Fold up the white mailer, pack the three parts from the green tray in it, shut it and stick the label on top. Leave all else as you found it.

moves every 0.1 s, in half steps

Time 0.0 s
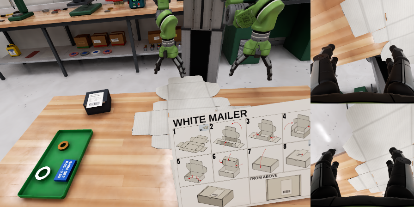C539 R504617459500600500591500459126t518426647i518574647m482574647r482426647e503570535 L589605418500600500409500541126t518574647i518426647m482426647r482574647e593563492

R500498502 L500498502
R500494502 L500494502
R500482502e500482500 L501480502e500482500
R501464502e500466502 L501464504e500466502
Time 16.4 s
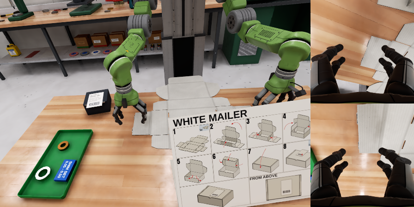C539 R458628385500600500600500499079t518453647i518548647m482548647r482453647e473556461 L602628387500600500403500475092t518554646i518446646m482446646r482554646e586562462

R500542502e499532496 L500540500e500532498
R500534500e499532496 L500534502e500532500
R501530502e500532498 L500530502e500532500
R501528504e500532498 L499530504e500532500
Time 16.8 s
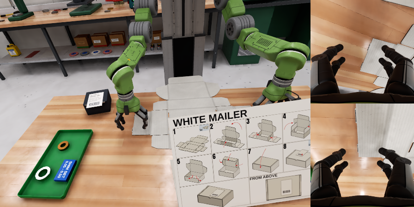C539 R458636385500600500600500499079t518453647i518548647m482548647r482453647e473563461 L602636386500600500403500475092t518554646i518446646m482446646r482554646e586569462

R499524504e500530498 L500524502e500530498
Re499522496 L501512502e499522498
Re499510496 Le499510498
L500498502
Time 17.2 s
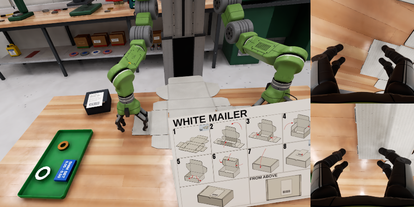C539 R458638385500600500600500499079t518453647i518548647m482548647r482453647e473568461 L602638387500600500403500475092t518554646i518446646m482446646r482554646e586574462

R501500502
hold
R499500496 L499500496
R494504476 L494504474
R488510456 L487508453
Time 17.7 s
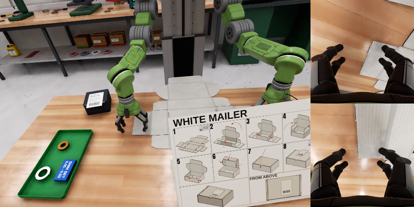C539 R458639383500600500600500499079t518453647i518548647m482548647r482453647e473567458 L601639384500600500403500475092t518554646i518446646m482446646r482554646e586573460

R486514447 L485512445498502500500
R487514451500502500500 L488514450
R490514465 L489514462
R493516478 L493514478
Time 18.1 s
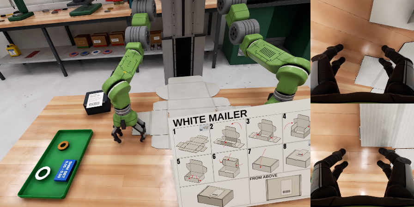C539 R455642372500600501600500498079t518453647i518548647m482548647r482453647e470564447 L598642373500600500403500476092t518554646i518446646m482446646r482554646e586570450

R498518491 L496516491
R500516498 L501516496
R501512502 L500512500
hold
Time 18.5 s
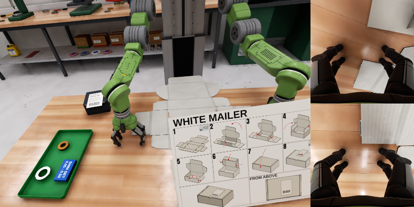C539 R455644371500600499600500498079t518453647i518548646m482548646r482453646e470563444 L598644372500600499403500476092t518554646i518446646m482446646r482554646e586569447

hold
L500508502m500499501
R500506510 L498504508r500501501
R497502520m500499500 L498500516
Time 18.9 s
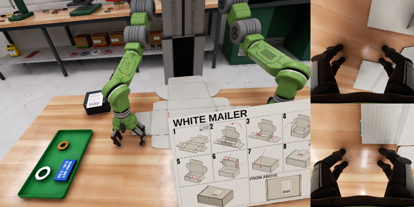C539 R455644371500600499600500498079t518453647i518548646m482548647r482453646e470563445 L598644372500600499403500476092t518554646i518446646m482446646r482554646e586570447

R498502534r500499500 L498500532
R500502548i500499500 L499500545
R503502554r500499501 L501500552m500501500
R503502552i500499501 L501500552
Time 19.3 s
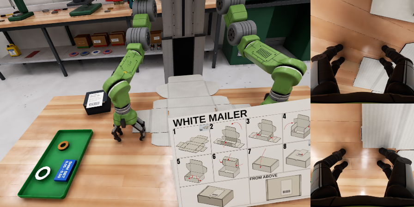C539 R454644377500600500600500498079t518453647i518548646m482547646r482452646e471567453 L598644377500600499403500476092t518554646i518446646m482445647r482555647e585573455

R502502548 L500500548r500499500
R501502546 L501500544r500498500
R500504548r500501500 L501500544
R501504546i500499500 L501500544
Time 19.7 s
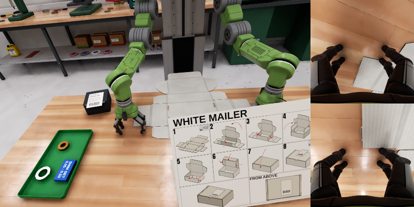C539 R455644387500600499600500498079t518453647i518548647m482547646r482451647e472570462 L598644388500600499403500476092t518554646i518446646m482446647r482554647e584576465

R502504533 L501500529
Rr500501500
hold
hold
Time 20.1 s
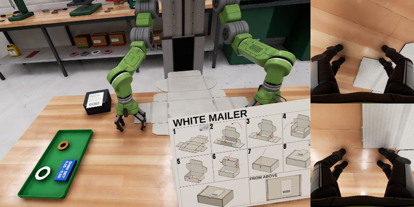C539 R455644391500600500600500498079t518453647i518548647m482547646r482452647e473571466 L598644392500600499403500476092t518554646i518446646m482446647r482554647e584577468

Ri500499500
hold
R510490509 L489488495500502500500
R531468518r500501499 L468466486500504500500
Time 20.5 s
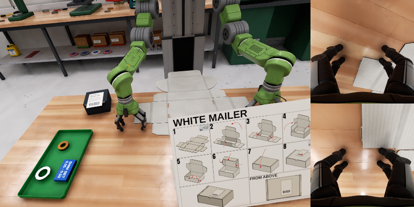C539 R455644391500600500600500498078t518453647i518547647m482547646r482452647e473571466 L598644392500600500403500476092t518554646i518446646m482446647r482554647e584577468

R554458532r500501500e521490538 L444456478500506500500e494494490
R576470552i500501500 L421470476500508500500r500501500
R587482563r500499500 L408484473500510500500
R591488564 L404490472500512500500
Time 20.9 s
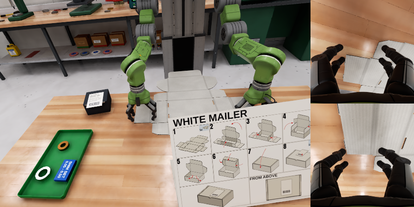C539 R470637401499600499600501498078t518453647i518547647m482547646r482453647e479571478 L582637386501600500402501482092t518554646i518446646m482446647r482554647e580575463

R592490562 L404490472500512502500
R592490562 L403490469500510502500
R593490565 L403490469500510502500
R593488565 L404490472500510502500
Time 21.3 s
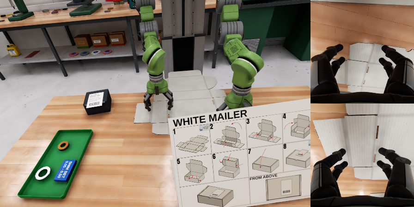C539 R490635414499600499600501498079t518453647i518548647m482547646r482452647e481572491 L561635379500600500400500491092t518554646i518446646m482446647r482554647e573572455

R593488565 L406488472500510502500
R593490565 L404488472498512500500
R593490565 L404488470498512500500
R593490565 L404488470500510502500
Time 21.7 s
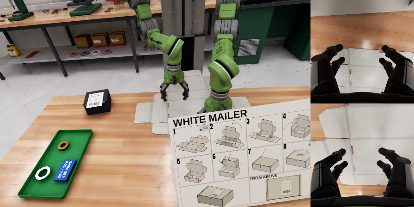C539 R509632427499600499600501498079t518453647i518548647m482547646r482452647e479572498 L540633372501600500400501499092t518554646i518446646m482446647r482554647e564566446

R572492549 L427490478500508502500
R535496525 L465494491
R510498509
hold
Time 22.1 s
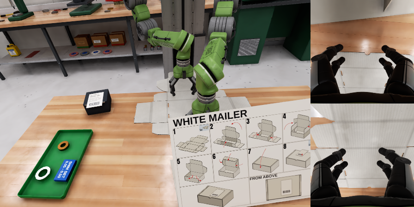C539 R518631433500600500600500498079t518453647i518548647m482547646r482452647e478572499 L530632369501600500400501502092t518554646i518446646m482446647r482554647e558562441

hold
hold
hold
L502500500
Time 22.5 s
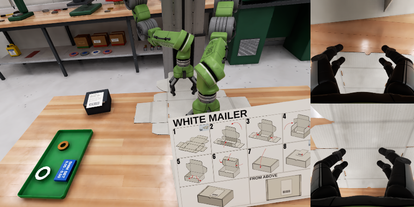C539 R519631433500600500600500498079t518453647i518548647m482547646r482452647e478572499 L531632369500600500400500502092t518554646i518446646m482446647r482554647e559563441

hold
hold
hold
R504516476500502500500
R503534453
